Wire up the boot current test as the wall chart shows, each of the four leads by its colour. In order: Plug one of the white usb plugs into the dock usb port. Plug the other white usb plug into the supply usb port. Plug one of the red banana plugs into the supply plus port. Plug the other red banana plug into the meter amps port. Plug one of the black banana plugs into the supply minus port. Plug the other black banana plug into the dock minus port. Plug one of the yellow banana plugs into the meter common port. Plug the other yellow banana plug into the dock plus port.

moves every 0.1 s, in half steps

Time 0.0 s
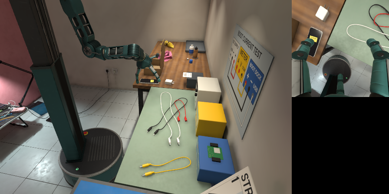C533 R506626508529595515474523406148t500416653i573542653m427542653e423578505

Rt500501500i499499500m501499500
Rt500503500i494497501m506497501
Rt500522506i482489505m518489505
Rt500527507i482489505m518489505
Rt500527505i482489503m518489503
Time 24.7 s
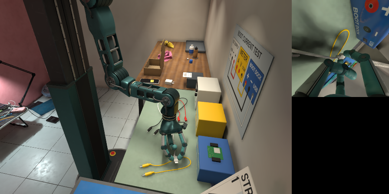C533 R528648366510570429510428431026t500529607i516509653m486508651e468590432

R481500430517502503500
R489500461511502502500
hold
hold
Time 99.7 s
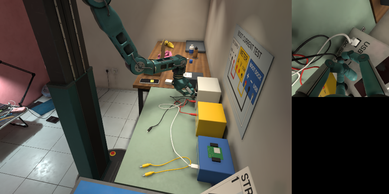C533 R570647479563577486575436484020t500529605i511506649m489507649e489583455

R493500500
R493500500
hold
hold
Ri507504499m493504499
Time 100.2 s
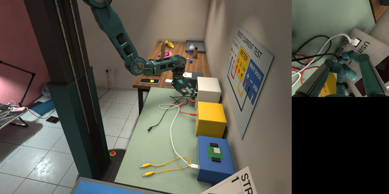C533 R570647479563576486575435484021t500529604i511506650m488507650e488583455

Rt500500501
Rt500500502i507504499m493504499
R498498501i508505499m491505500
Ri507504502m494504502
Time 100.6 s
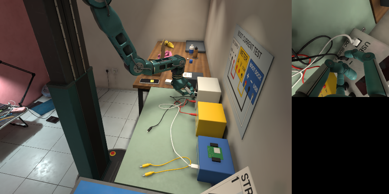C533 R569647479563576486575435484034t500529606i520511648m479512648e487583455

Rt500500498i504503503m497502503
Ri501501503m500500503
Ri499500502
hold
Rm501500501
Rt500500501
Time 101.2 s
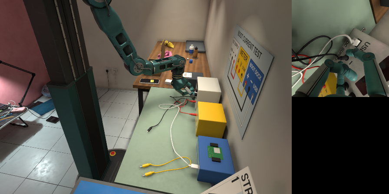C533 R569647479563576486575435484037t500529604i522513652m478513652e487583455

hold
R497496500t500500502
R478474501500504500500
R456454497500510500500
R440462475499530498500
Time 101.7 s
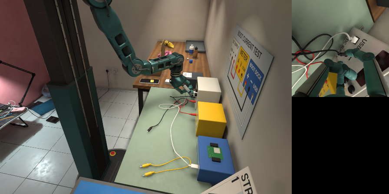C533 R565642479563576485574435482037t500530606i522513652m478513653e484585454

R433484449499550498500
R432500438498562497500
R436502436498564497500
R436504433498566497500
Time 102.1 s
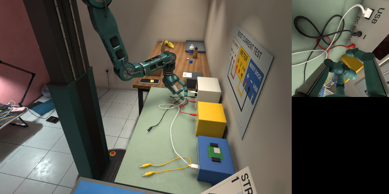C533 R551640467553575461561434456037t500529607i522513652m478513653e474588449

R436504433499566498500
R436504433499564498500
R438502432500564500500
R438502432500566500500
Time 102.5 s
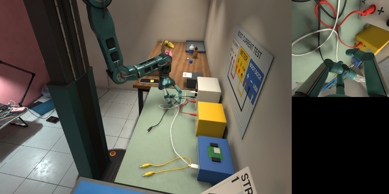C533 R537641453531574441534433434037t500530606i522513652m478513653e467590445

R438502432500566500500
R439502430500564500500
R438502429500564500500
R438502429501564502500
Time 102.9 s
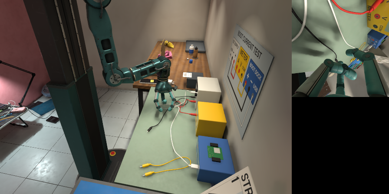C533 R523641439501575434501434425037t500529607i522513652m478513653e461591441

R438502429501564502500
R442500431502560499500
R447502434502554499500
R458508449502544499500
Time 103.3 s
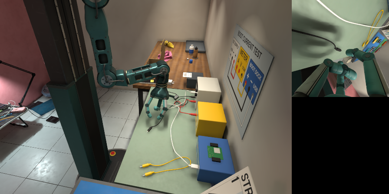C533 R510642425474576441469436430037t500530606i522513652m478513653e454591439

R471512464500530500500
R484508482500516500500
hold
hold
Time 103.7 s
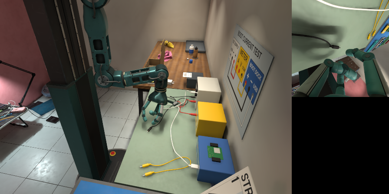C533 R506643420466577446459436435037t500529606i522513652m478513653e453591439

hold
R502528499498502501500
R503554498
R503560498497504500500
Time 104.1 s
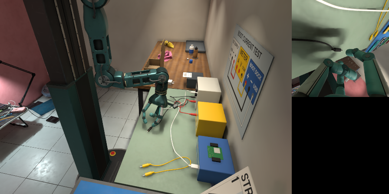C533 R506649420464576446459435436037t500530606i522513652m478513653e453591439

R502548499499504498500
R500528500
R500510500
hold
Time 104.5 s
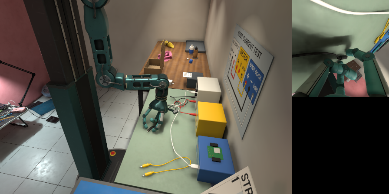C533 R506655420464576446457435437037t500530606i522513652m478513653e454591439

hold
Ri492496501m508495500
Ri485492494m515492494
Ri484491492m502499498
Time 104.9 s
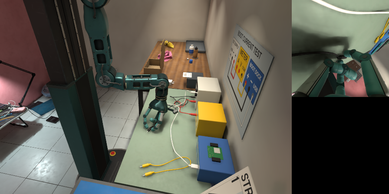C533 R506655420464576446457435437025t500529607i513508650m485509651e454591439

Ri484491491m511494498
Ri485492490m515491491
Ri486492489m515491490
Ri486492489
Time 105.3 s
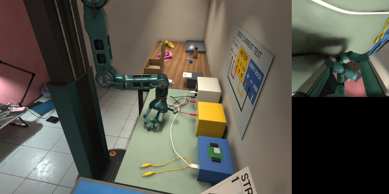C533 R506655420464576446457435437020t500529607i508504647m486508650e454591439

Rt500500498m513492491
Rt500499497
hold
hold
hold
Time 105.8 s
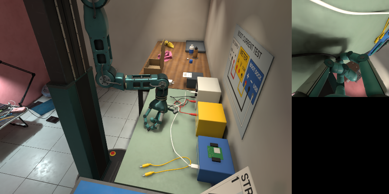C533 R507655420464576446457435437019t500528604i507504646m486508650e454591439

R502470496500494500500
R506442488498486501500
R515442469494466502500
R520464453491450504500
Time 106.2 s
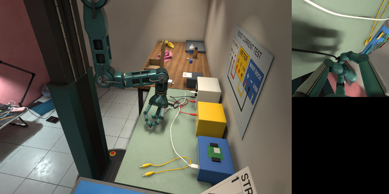C533 R509646415473575439468433432019t500528604i507504646m486508650e453591439

R525478442489440505500
R526482441491436504500
R527486438491434501500
R524490438493436500500
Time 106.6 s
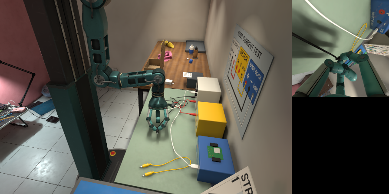C533 R515643403502570429501429430019t500528604i507504646m486508650e449591440

R526492437494436499500
R526492437494434499500
R527492436497434500500
R529492434500434500500
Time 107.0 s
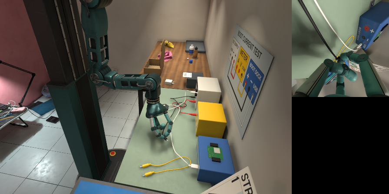C533 R520641389534569436531428439019t500528603i507504646m486508650e446590443

R531492433501434502500
R531492433504434505500
R531496433505436506500
R531500433503436508500
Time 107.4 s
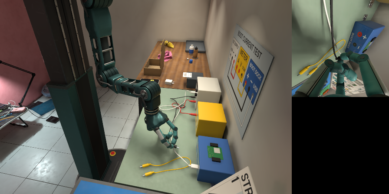C533 R527640376556572459557430457019t500528604i507504646m486508650e455591439

R530504436503438508500
R530506439503444508500
R530508453503458508500
R532510469502474506500
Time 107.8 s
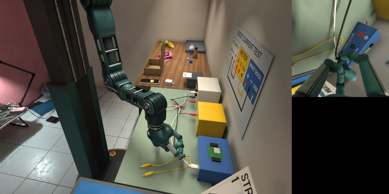C533 R533642365563575483572434479019t500528603i507504646m486508650e467589425

R522506486500488503500
R509502496498496501500
hold
hold
